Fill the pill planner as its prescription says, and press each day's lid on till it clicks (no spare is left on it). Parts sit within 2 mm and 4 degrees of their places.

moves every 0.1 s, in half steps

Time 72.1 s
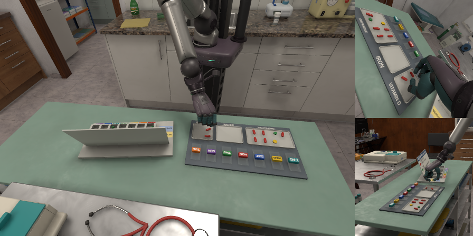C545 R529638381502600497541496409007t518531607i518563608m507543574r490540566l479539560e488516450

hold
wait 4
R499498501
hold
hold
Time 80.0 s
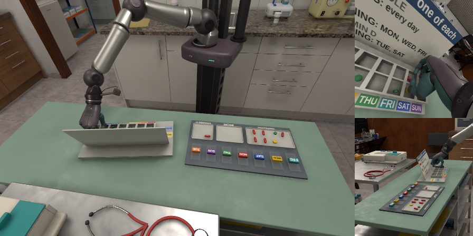C545 R415646377500600500482500402007t518530606i518560607m507544568r490541560l478541555e455549470

Rt500501500m500499505
Ri500501501m499500502r500500502l500500502
Rm499500502r500500502
Rr500500502
Rm500500502r500500502
Rr500500502l501499501
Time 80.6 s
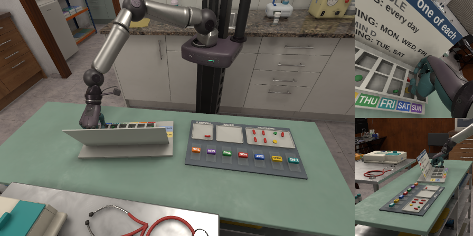C545 R415646377500600500482500402007t518531606i518563608m506543574r490541565l478540558e455549470

R501496501t500499500i500501500
R501482501
R506466503t500499500l500499501
R524454503
R550454507500502500500
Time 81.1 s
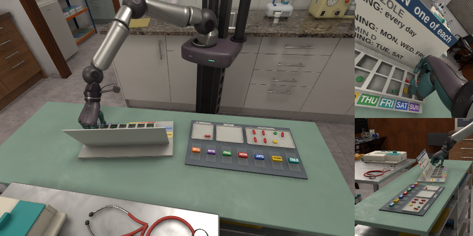C545 R416641377500600500482500402008t518530606i518564608m506543574r490541566l478539560e456545471

R581466508500506500500
R607480510500512500500l501500500
R625494510500516500500
R632498511500522500500
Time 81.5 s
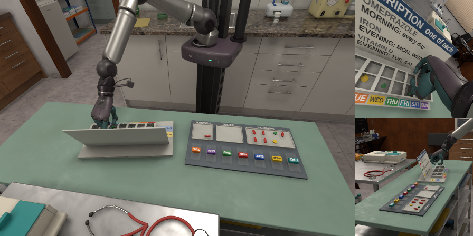C545 R429637378500600499477499403008t518530606i518564608m506543574r490541566l479539560e464531470

R632500514500524500500
R632498514500526500500
R632498514500526500500
R631498513500526503500
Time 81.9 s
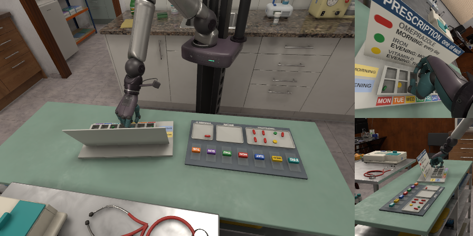C545 R455637380500600499462499408008t518530606i518564608m506543574r490541566l479539560e482516457

R631498513500526503500
R630498511500526503500
R631498510500526500500
R631498504500526500500
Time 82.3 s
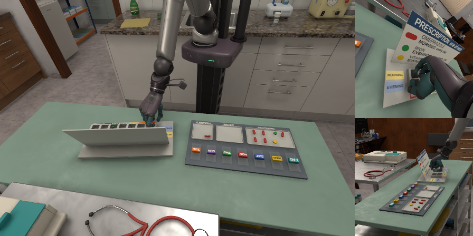C545 R474637382499600499449498414009t518530606i518564608m506543574r490541566l479539560e509508444

R629498500500524500500
R624498496499522501500e680506470
R616498494499522501500e679516483
R607500494501520501500e685528494
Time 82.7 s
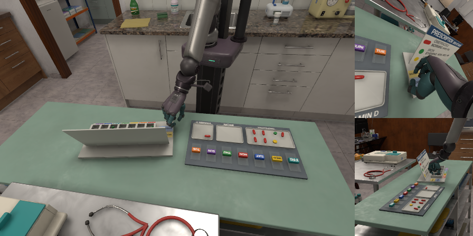C545 R499637381498600498436498423009t518530606i518564608m506543574r490541566l479539560e539508438

R600500493501520501500e699546506
R597500490500518500500
R597500488497518500500e730604540
R601498483497518500500e727630561
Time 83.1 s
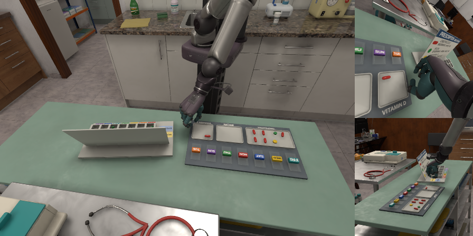C545 R515638379498600499427498431009t518530606i518564608m506543574r490541566l479539560e574518440

R611496481499522501500e713654583
R619494478499524501500e681666595
R626494476497526503500e641658597
R627496475499526501500e598638582
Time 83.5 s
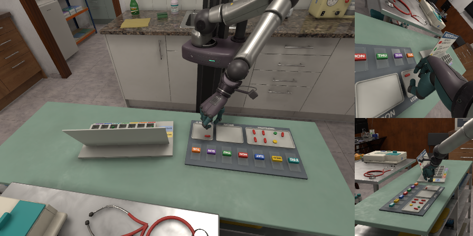C545 R533637376498600498420497440009t518530606i518564608m506543574r490541566l479539560e607545455

R627498475499526501500
R627500475500524500500
R625500475500520500500
R618500476500516500500
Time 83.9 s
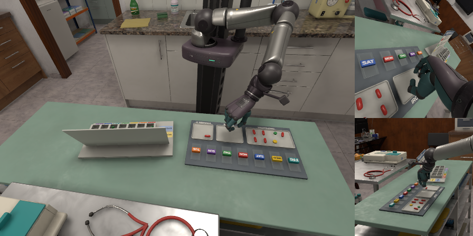C545 R555637371496600498412496453009t518530606i518564608m506543574r490541566l479539560e617561465

R602504479e509542514
R585508483499506499500
R560516487
R539518492
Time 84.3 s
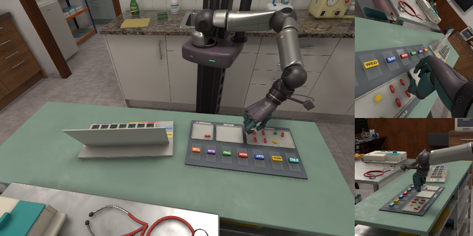C545 R574638367496600498409495459009t518530606i518564608m506543574r490541566l479539560e618568467

hold
R506506500
hold
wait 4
R496500502
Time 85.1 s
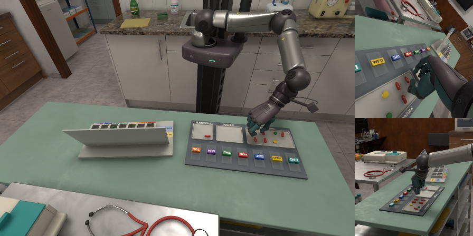C545 R576640366496600498409496459009t518530606i518564608m506543574r490541566l479539560e618569466

hold
hold
R497498503
hold
hold
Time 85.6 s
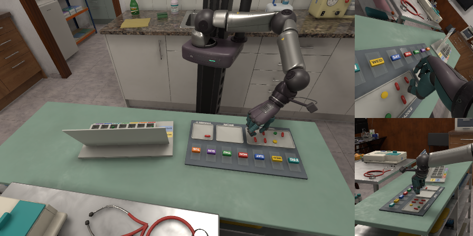C545 R576640366496600498409496459009t518530606i518564608m506543574r490541566l479539560e618569466

R499510501500502500500
R499522501500504500500
R500536503501508501500
R499540504501508501500
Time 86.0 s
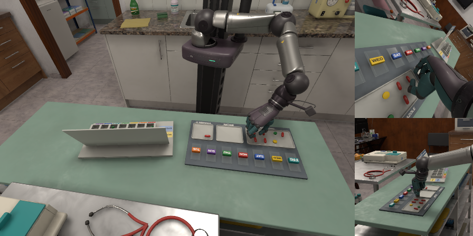C545 R576644366496600499408495461009t518530606i518564608m506543574r490541566l479539560e618571466

R497540503
R497534503
R499526501499502499500
R499518501
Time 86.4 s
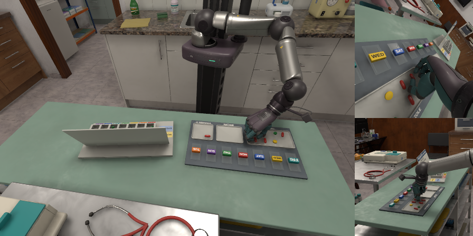C545 R576650366496600499407495463009t518530606i518564608m506543574r490541566l479539560e617575464

R499510501
R499504501
hold
Rt500505500i500495500
hold
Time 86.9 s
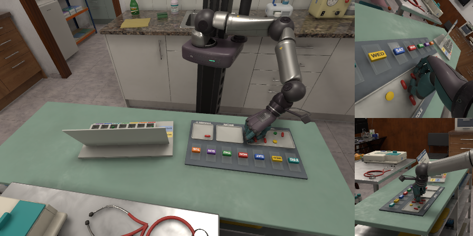C545 R576651366496600498407495463008t518531606i518563608m506543574r490541566l479539560e617575464

Ri500494500
Ri501494500
Rt500501500i501494500
Rt500497499i500499499
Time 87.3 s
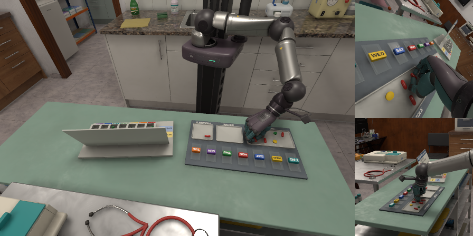C545 R576651366496600498407495463000t517535607i519557609m506543574r490541566l479539560e617575464

Rt500500498i500499498m500500498r500500499l500500498
Rm500500497r500500497l500500497
Rt500502499i500497499
Rm500500497r500500497l501500497
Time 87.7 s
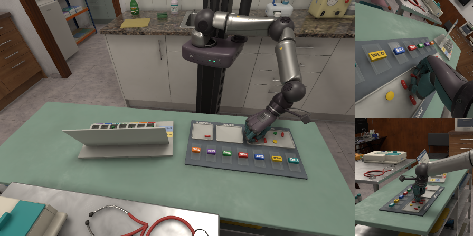C545 R576652366496600499407496463001t517534605i519556607m506543572r490541563l479539557e617575464

Rm500500497r500500497l501501498
Rt500502500m500500497
Rm500500497r500501498l500501499
Ri500497499l500501499
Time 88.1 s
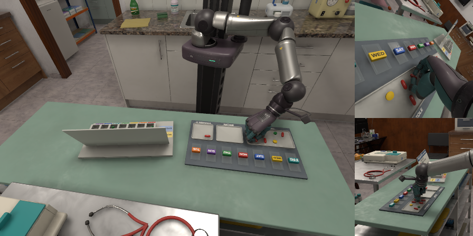C545 R576651366496600498407496463000t517534606i519555607m506544568r490541561l479540555e617575464

R499492501e500504500
R499482501e502502504
R497464503
R495446503
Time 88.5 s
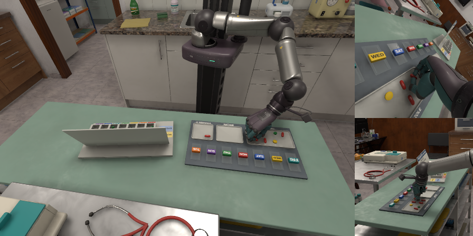C545 R576649366496600499407496463000t517534606i519555608m506544567r490541560l479541554e617575465

R472440504500498500500
R438450506
R403468510500496500500
R382484512500492500500e489466477
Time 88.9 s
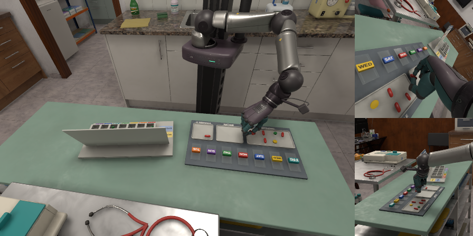C545 R567640367496600499408496462000t517534606i519555608m506544567r490541560l479541554e617568464

R373494516501490499500e483462466
R369498514500488500500e478460459
R369498514500486500500e467450447
R368498516500486500500e459442441
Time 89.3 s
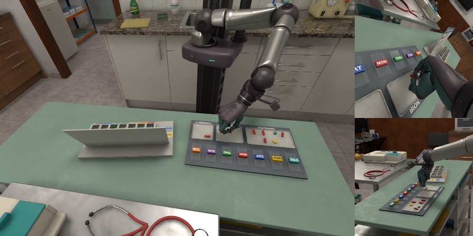C545 R545640369497600499410497456000t517534606i519555608m506544567r490541560l479541554e613560457

R368498516500486500500e444430431
R368498516500486500500e428426422
R369498514500486500500
R369498514500486500500
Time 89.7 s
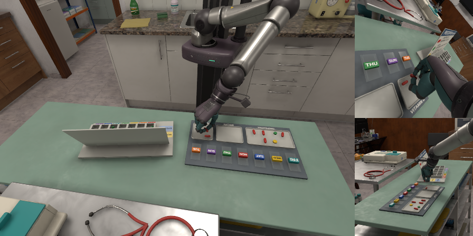C545 R523640372497600499415497448000t517534606i519555608m506544567r490541560l479541554e601547444

R369500514501486499500
R368500516501486499500
R368498516501486499500
R369496514499486499500
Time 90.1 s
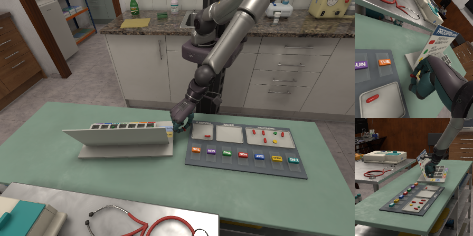C545 R500640374498600500419499441000t517534606i519555608m506544567r490541560l479541554e572527431

R369496512499486499500
R367494510499486499500t501503498
R367494510500486500500
R367496510500488500500
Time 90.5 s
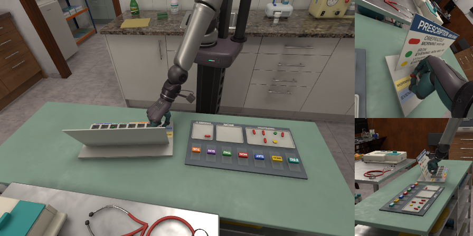C545 R477640376499600500424499434000t518535606i519555608m506544567r490541560l479541554e533515430

R369496509499488499500
R367498507499486499500
R366498506499486499500
R366498506499488499500
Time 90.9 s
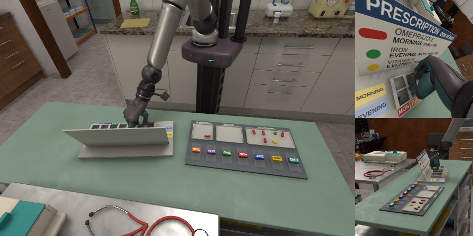C545 R455640377499600500430500428000t518535605i519555608m506544567r490541560l479541554e506516436

R370498504499490499500
R376498504501490499500
R390504503
R409516502500496500500
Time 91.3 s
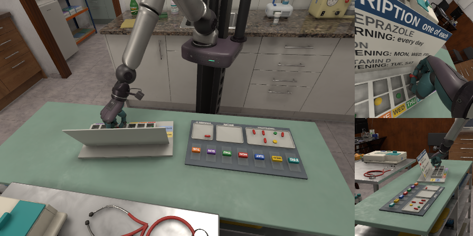C545 R433640377500600501435501424000t518535605i519555608m506544567r490541560l479541554e489522442

R439526502
R468532503
R490526502
hold
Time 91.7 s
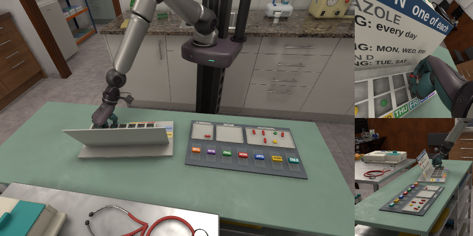C545 R425645377500600500435501424000t518535605i519555608m506544567r490541560l479541554e482528443

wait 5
R501498501
hold
hold
R501498501t500501500i500498499
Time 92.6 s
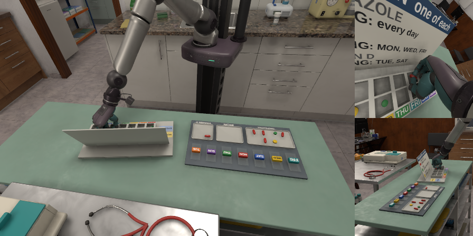C545 R425645377500600500435500424000t518535605i519555608m506544567r490541560l479541554e482528443

Rt500499500i500499500
Rt500498500i500502500
Rt500496500i499505500
Rt500495501i499505500
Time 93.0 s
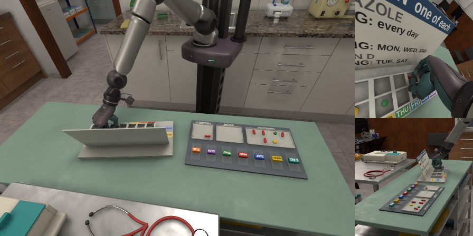C545 R425645377500600500435500424004t518532606i518558608m506544567r490541560l479541554e482528443

Rt500498500i499506500m500500502r500500502l500500502
Rm500499503r500499503l500498503
Rt500501500m500499504r500498503
Rm500499503r500499503l501499503
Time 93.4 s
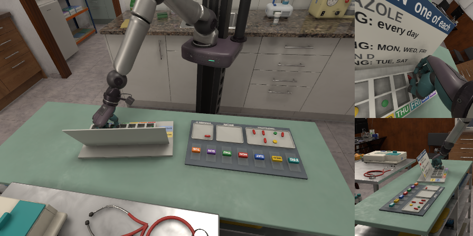C545 R425645377500600500435500424007t518531606i518563608m506542570r490540563l478539557e482528443

Rm500500502
Rm500500502r500500502
Rr500500502l500500501
Rm500501502
hold
R501490501t500499500i500501500
R501474501m500501501
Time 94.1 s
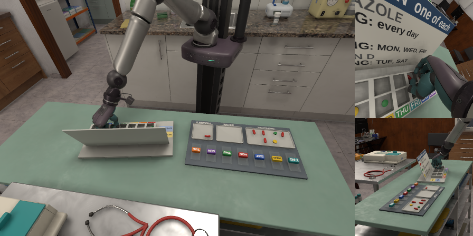C545 R425645377500600500435500424008t518531606i518563608m506543574r490540566l479539559e482528443

R516458501
R541452499
R576462496500504500500
R607476494500506500500
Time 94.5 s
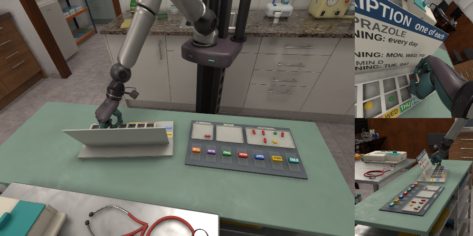C545 R433638376500600500434500425009t518530606i518564608m506544574r490540566l479539559e488522443

R627490493500510500500
R636498492500514500500
R636500492500516500500
R637500491500518500500
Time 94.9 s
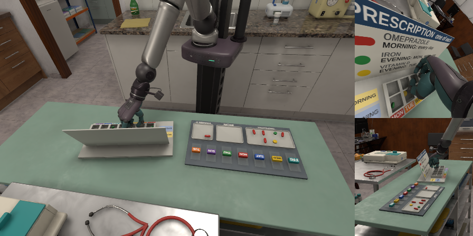C545 R456637375500600500428500430009t518530606i518564608m506544574r490540566l479539559e508516436

R637500494501518499500
R638498492501518499500
R638498492500518500500
R638498492501516501500
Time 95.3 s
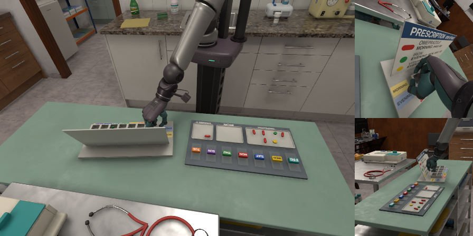C545 R480637373500600500421500439009t518530606i518564608m506544574r490540566l479539559e539517429

R638500492501516501500e724572505
R637498491500516500500e721588523
R638498489500518500500e706598542
R638496489500518500500e683600559
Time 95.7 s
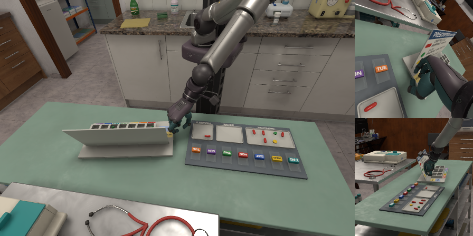C545 R504637371500600500415500447009t518530606i518564608m506544574r490540566l479539559e576530431

R638498492500516500500e658600572
R638498492500516500500e632596578
R638498492500516500500
R636498492500518500500
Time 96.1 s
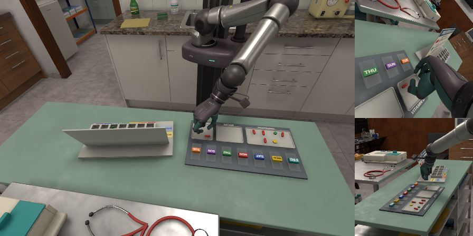C545 R528637369500600500410500456009t518530606i518564608m506544574r490540566l479539559e601546444

R636500492500518500500
R636500492500518500500
R636500492500518500500
R636498492500518500500e532550542
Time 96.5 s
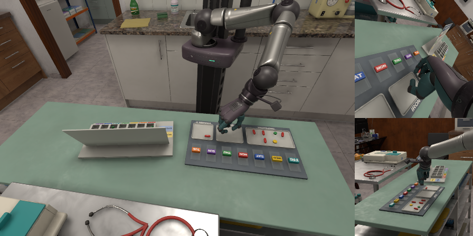C545 R551637367500600500406500466009t518530606i518564608m506544574r490540566l479539559e611557455

R636498492500516500500e526548537
R634498491501514499500
R624502493501510499500
R610502494
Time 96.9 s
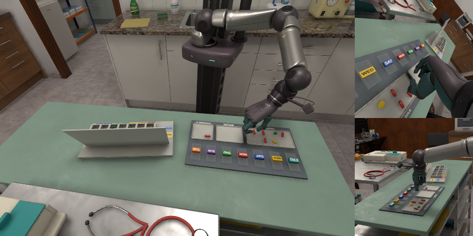C545 R574637366500600500403500474009t518530606i518564608m506544574r490540566l479539559e615564461

R588510495
R564516498
R538518499
R518512500
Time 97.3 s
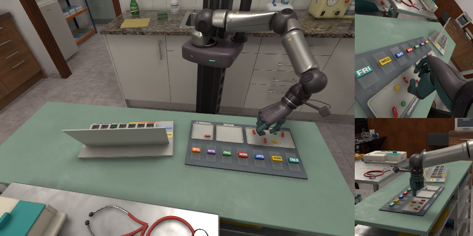C545 R585640365500600500403500474009t518530606i518564608m506544574r490540566l479539559e616567461

hold
hold
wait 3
R496498502
hold
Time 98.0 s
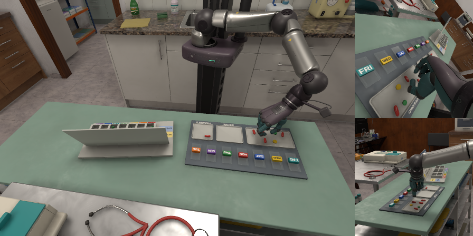C545 R586640365500600500403500474009t518530606i518564608m506544574r490540566l479539559e616567461

hold
hold
hold
R499512501500502500500
R499524501e500526497
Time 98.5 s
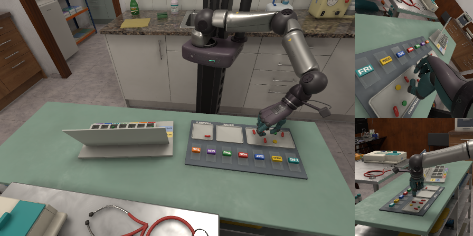C545 R586641365500600500403500474009t518530606i518564608m506544574r490540566l479539559e616567461

R499536501e500534497
R499540501e500532497
R499538501497500500500e500526494
R499536501
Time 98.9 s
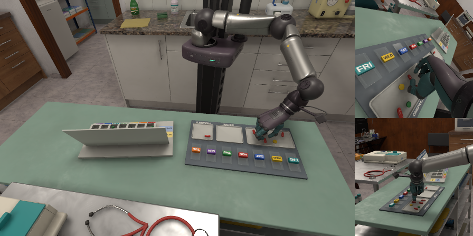C545 R585647365500600500403500475009t518530606i518564608m506544574r490540566l479539559e615572460

R499528501
R499518501
R499510501
hold
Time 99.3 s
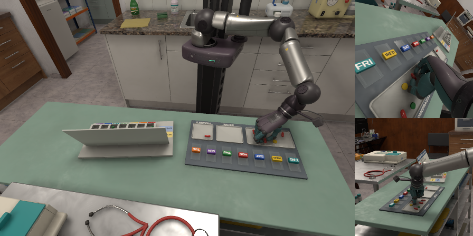C545 R585651365500600499403500475009t518530606i518564608m506544574r490540566l479539559e615574460

hold
Rt500505500i501496500
hold
Ri500496500
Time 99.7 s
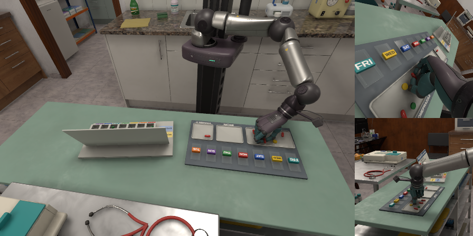C545 R585652365500600499403500475003t518534606i519560607m506544574r490540566l479539559e615575460

Ri500496500
Ri500496501
Rt500501500i500496501
Rt500498500i500501500
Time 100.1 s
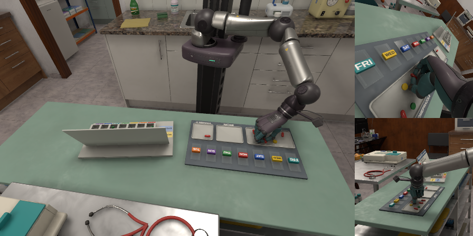C545 R585651365500600499403500475001t518535606i518557608m506544574r490540566l479539559e615575460

Rt500501499i500499499m500500498r500501498l500500499
Rm500500497r500500497l500500498
Rt500502499i500498500m500500497l501500497
Rm500500497r500500497
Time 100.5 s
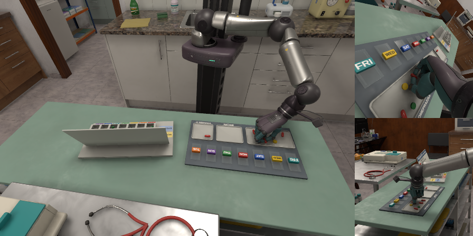C545 R585652365500600499403500475000t518535606i519557607m507544571r490540563l479539557e615575460

Ri500498500m500500497r500500497l501501498
Rm500500497l500501498
Rt500502500m500500497r500501498
R500498503
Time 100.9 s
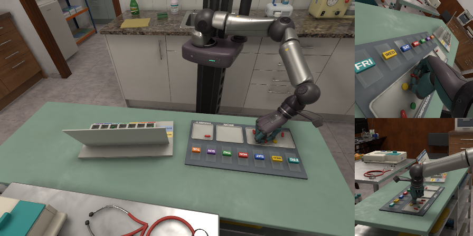C545 R585652365500600499403500475000t517535606i519557607m507544568r490541561l479540555e615575460

R500488503i500498500
R499476501
R496454502
R487440502t501503499
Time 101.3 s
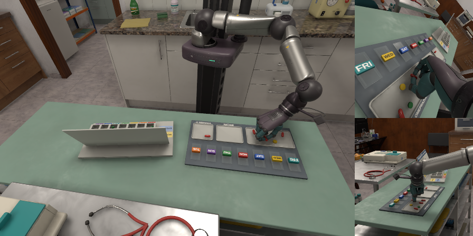C545 R585647365500600499403500475000t517535606i519556608m507544567r490541560l479540555e616572460

R458440505500498500500
R423454509500496500500e499464501
R392474513500492500500e497472497
R378488514500488500500e494474492
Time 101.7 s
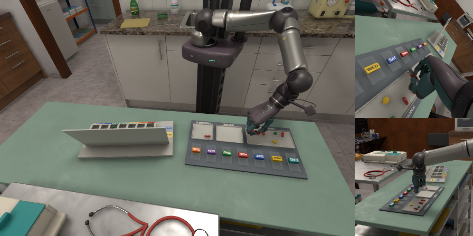C545 R575640366500600500404500473000t518536606i519556608m507544567r490541560l479540555e615566461

R371496516500486500500e488468481
R369498514500484500500e483464474
R368500516500484500500e477460466
R368498516499482501500
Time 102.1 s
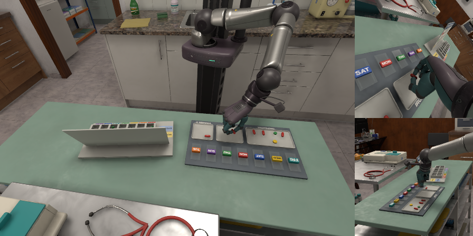C545 R550640369501600500407501463000t518536606i519556608m507544567r490541560l479540555e613559457

R369498517499482501500
R369498517499482501500i501497499
R369500517500484500500
R368500516500484500500
